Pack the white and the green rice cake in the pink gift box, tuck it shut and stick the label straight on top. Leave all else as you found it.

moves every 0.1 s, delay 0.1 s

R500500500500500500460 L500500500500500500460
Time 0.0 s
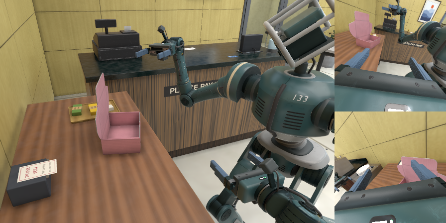C527 R478561492442506419420511558110e531630540 L544604378465508593594502535110e625637346

R500502498501499500460 L500500499500499499460
R500506494502498500460 L501501498499497498460
R500513486504495501500 L502502495499495497500
R500520478506492502500 L504502491498492495500
R499526473508490503500 L505503488498488492500
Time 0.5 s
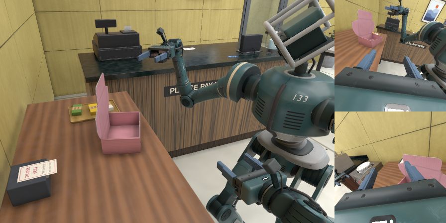C527 R478567486448510415416507553068e531632539 L545605376458511590591498542068e630637345

R500531469510488503500 L506504486497486491500
R500534466511487503500 L507504485497485490500
R499535465512486503500 L507503484497485490500
R500535465512486503500 L507504484496485490500
R500535465511486503500 L507504485496485490500
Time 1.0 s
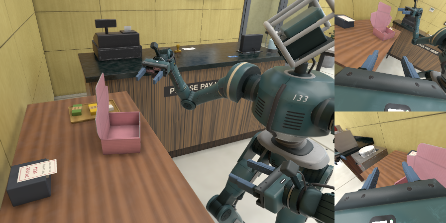C527 R477585468468526409405493531065e531633538 L549607368438526574574486566064e644633339

R501534466511487503500 L507504485497485490500
R503532467512488502500 L507504484497486491500
R509528469513489501500 L508505484497486491500
R517522472514491499500 L508505484497485490500
R527515475515494498500e486478501 L509504484497485490500
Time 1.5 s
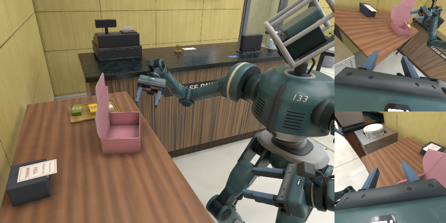C527 R481601450487547413401486507065e526627538 L553609359427542553550479584064e656626335

R535509478516496497500e485474500 L509504483496485490500
R539506480517498496500e482471496 L509504483496485490500
R540505481517498495500e479474487 L509504483497485490500
R540505482517498495500e476482475 L510505484497485490500
R539504482517498496500e474488463 L510505484496485490500
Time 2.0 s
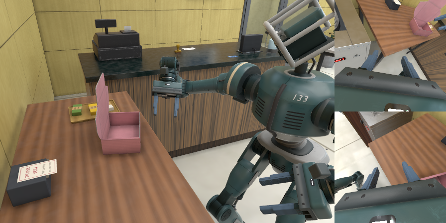C527 R502605439496572431400493499065e516614533 L558612350424559529520479596064e664618333

R536503483516498496500 L510504483496485490500
R532502485514499496500 L510504484497485490500
R525502489510499497500e487488472 L510504484497485490500
R517501493506499498500e493487485 L510504484497486490500
R509500496504499499500e495492493 L511503484497486490500
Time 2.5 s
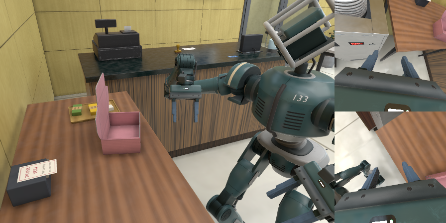C527 R517606432501586449400499496065e507608516 L564614341432573504489484598064e665612331

L512503484496485490500
L512504484496485490500
L511503484497485490500
R500500500 L511503485497486490500
L510503487497488492500
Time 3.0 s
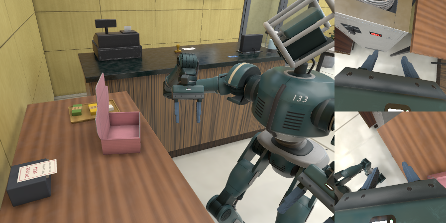C527 R518606431502587450400500495065e506607514 L570615332449584482460495592064e661608329

L508502491498491494500
L505502494499494496500
L502501497499497498500
hold
hold
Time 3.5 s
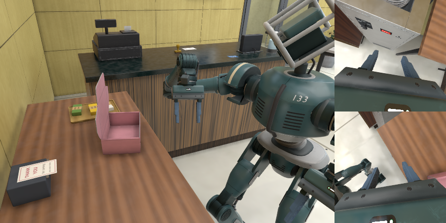C527 R518606431502587450400500495065e506607515 L572616330456586475451500587064e659607329

L500500500
B500498500
B501496499
B502492498
B502489497
B502486497
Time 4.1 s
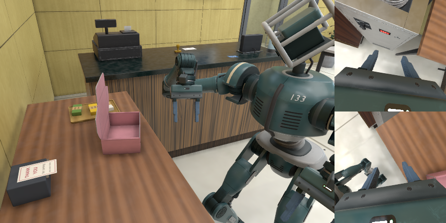C527 R515606434502587450400500496065e504607517 L569616332456586476451500587064e656607331

B503484497
B504481496
B504478495
B504476495
B504474494
